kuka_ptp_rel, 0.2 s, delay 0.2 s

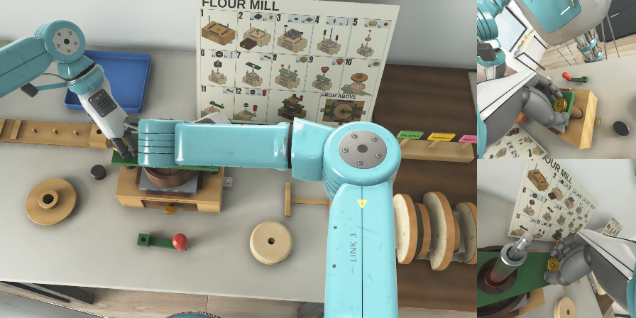R joints 88 13 -100 99 54 -103 128, 473 -65 169, 1 0 -100, 75 -67 0, 33, tips 15 23 124, 24 71 125, 6 70 125. L joints 86 24 -94 63 125 -84 -98, 473 116 168, -1 -1 -100, 67 74 -1, 33, tips 15 -23 124, 24 -70 125, 7 -70 125. Torso joints 407. Base. Camera 111 -128 918, 42 1 -91, 6 -100 2

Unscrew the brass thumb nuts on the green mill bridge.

R: PTP_REL {A1 0.14, A2 -0.07, A3 -0.17, A4 -0.19, A5 0.16, A6 0.20, A7 -0.05}
R: GRIP(15.5)
R: SET_thumb({thumb_x 0.9, thumb_y 16.3, thumb_z -4.4})
R: SET_index({index_x -1.6, index_y -8.4, index_z -1.6})
R: SET_middle({middle_x 0.0, middle_y -8.1, middle_z -2.2})
L: PTP_REL {A1 0.00, A2 -0.14, A3 -0.03, A4 -0.34, A5 0.05, A6 -0.11, A7 -0.17}
L: GRIP(11.5)
L: SET_thumb({thumb_x 1.3, thumb_y -21.1, thumb_z -4.7})
L: SET_index({index_x -0.9, index_y 10.6, index_z -2.4})
L: SET_middle({middle_x -0.5, middle_y 11.0, middle_z -3.1})
